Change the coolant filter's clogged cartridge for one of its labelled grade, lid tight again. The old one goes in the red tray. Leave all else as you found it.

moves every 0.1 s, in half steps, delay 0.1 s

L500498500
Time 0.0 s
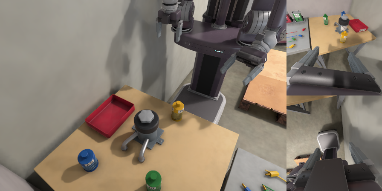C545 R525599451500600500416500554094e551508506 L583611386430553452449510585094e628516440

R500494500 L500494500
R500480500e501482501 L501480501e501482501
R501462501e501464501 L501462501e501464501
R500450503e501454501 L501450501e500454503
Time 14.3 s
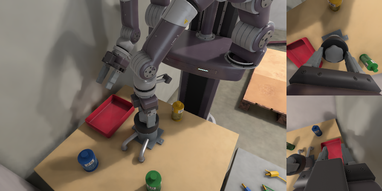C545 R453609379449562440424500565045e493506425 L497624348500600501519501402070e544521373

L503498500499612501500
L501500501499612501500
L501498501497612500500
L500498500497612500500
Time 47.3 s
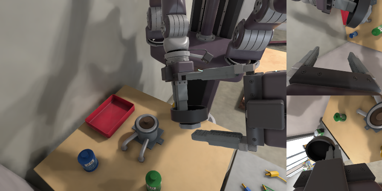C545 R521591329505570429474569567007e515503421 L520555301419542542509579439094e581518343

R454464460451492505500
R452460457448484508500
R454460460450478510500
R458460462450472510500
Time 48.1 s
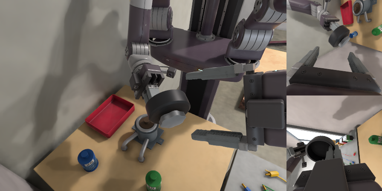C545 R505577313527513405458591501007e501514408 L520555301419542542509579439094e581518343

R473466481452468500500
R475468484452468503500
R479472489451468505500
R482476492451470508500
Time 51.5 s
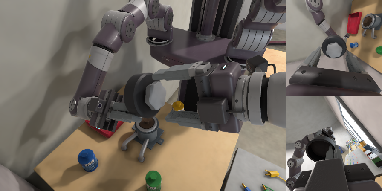C545 R494565306576457451471546416007e478553386 L507557310424543548529589466080e574517345

L484508515509496492500
L485506513504500496460
L491502511501502499460
L497500505500502500460
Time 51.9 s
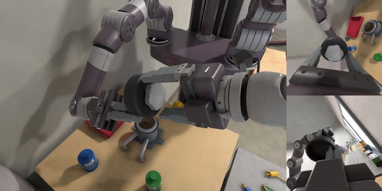C545 R494565306576457451471546416007e478553386 L504559312425544549536590475065e572518346

L501500504500502500490
L501500504500500500490
R503496503500498500500 L501498504500500500490
hold
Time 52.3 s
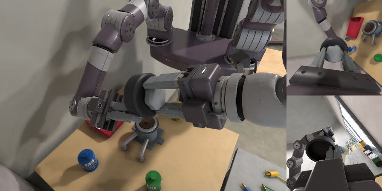C545 R494565306576457451471546416007e478553386 L503559312425544549536590475053e572517346

hold
hold
R501496501500500500523 L500500503
hold
hold
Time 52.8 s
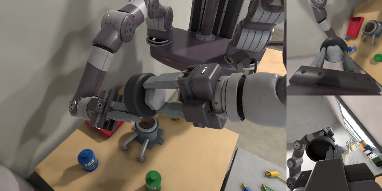C545 R494565306576457451471545416021e478553386 L503560312425544550536590475053e572518346

hold
R501500504
R498500504
R494502508
R487506512
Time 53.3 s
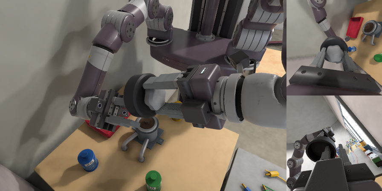C545 R494565306576457451471546416030e478553386 L503560312425544550536590475053e572518346

R476512518
R467518523
R467520526
R469516525
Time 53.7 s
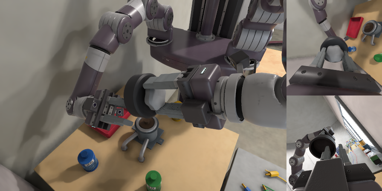C545 R488569310576457451471546416030e474556388 L503560312425544550536590475053e572518346

R475512520
R484508515
R491504508
R497500505
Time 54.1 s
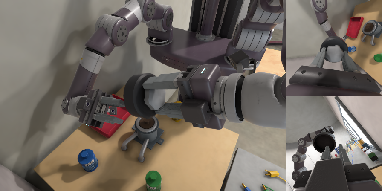C545 R484571314576457451471546416030e471557389 L503560312425544550536590475053e572518346

hold
hold
R501498501
L501498501503498503500
L501498501505494503500
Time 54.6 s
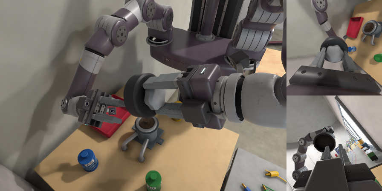C545 R483572314576457451471546416030e471558389 L503560312425544550536590475053e572518346

L504500499512484505500
L506500498519474507500
L509502495526466509500
L509504492532460512500
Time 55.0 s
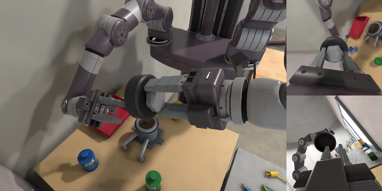C545 R483572314576457451471546416030e471558389 L503560312418537544535593487053e574516347

L511508488533456511500
L511510488534454508500
L513512488532452506500
L515514490531452505500
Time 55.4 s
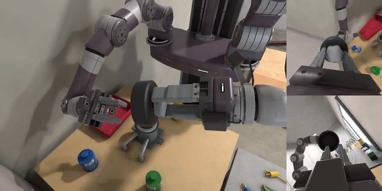C545 R483572314576457451471546416030e471558389 L506563309404521519525594524053e579511354

L515516490530452503500
L516518488530450500500
L518520490528450499500
L519520491527450497500
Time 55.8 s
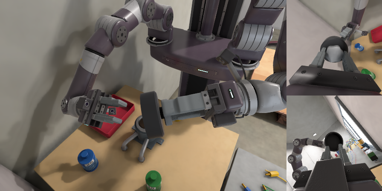C545 R483572314576457451471546416030e471558389 L508566306402519490512587549053e581508360

L522524491529450496500
L523526493529450496500
L523530496530450495500
L521530497532452493500
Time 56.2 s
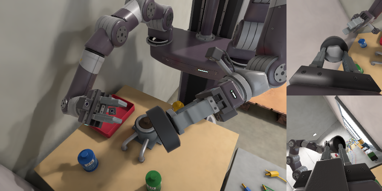C545 R483572314576457451471546416030e471558389 L514573304415529456489572568053e581503372

L521532500533454495500
L521532503533454498500
L519534507536456498500
L516536510537460497500
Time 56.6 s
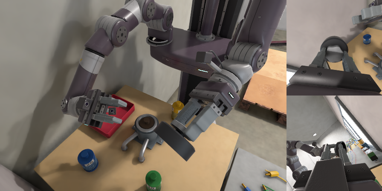C545 R483572314576457451471546416030e471558389 L518580303433543440468557576053e580502376

L516544515540468491500
L516550521542476484500
L512552529541488477500
L512554535540498470500
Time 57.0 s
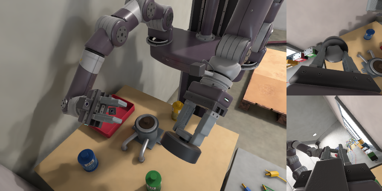C545 R483572314576457451471546416030e471558389 L522590306453566441452537580053e578501378

L510556539540504464500
L507556544542508463500
L503552548543512464500
L503548548542512466500
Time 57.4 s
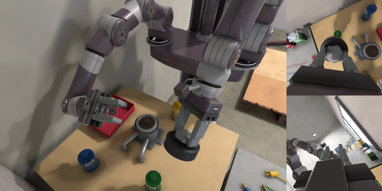C545 R483572314576457451471546416030e471558389 L524603314473590466461522589053e572503373

L501540544537512467500
L501530537530510474500
L501520526521506481500
L500510516512504489500
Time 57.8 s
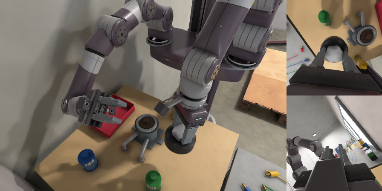C545 R483572314576457451471546416030e471558389 L524613324496600497472502596053e561510364

L501504507506502495500
hold
hold
hold
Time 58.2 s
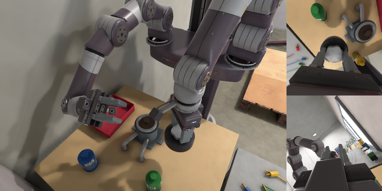C545 R483572314576457451471546416030e471558389 L524614325500600501473499596053e560511363

L503496503
hold
R503500503503504497500
R502502506509508495500
R504508507516516491500
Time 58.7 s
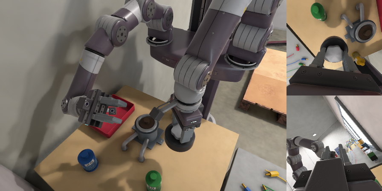C545 R483572314574457449470548417030e471556390 L524614325500600501473499596053e560511364

R505512512521526487514
R507522517528536489500
R509528522532540493500
R510534526533544501500
